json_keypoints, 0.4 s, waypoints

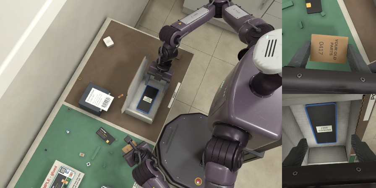R 383 -44 97, 0 42 -91, -100 0 -1, 81. L 364 275 88, 37 -20 -90, -49 -87 -1, 64. Base. Camera 296 472 1345, 10 -34 -94, -91 -41 5
{"right": {"points": [382.7, -94.0, 205.5, 433.5, -43.4, 97.0, 333.0, -43.7, 96.3]}, "left": {"points": [318.7, 298.9, 196.9, 343.1, 237.8, 88.1, 384.2, 311.4, 88.6]}, "base": [0.0, 0.0, 0.000]}

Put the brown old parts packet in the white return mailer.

{"right": {"points": [377.3, -195.7, 216.2, 429.6, -149.7, 106.3, 329.2, -143.9, 107.0]}, "left": {"points": [340.9, 230.1, 222.7, 339.8, 165.9, 113.5, 404.5, 214.6, 114.3]}, "base": [0.0, -0.1, 0.000]}
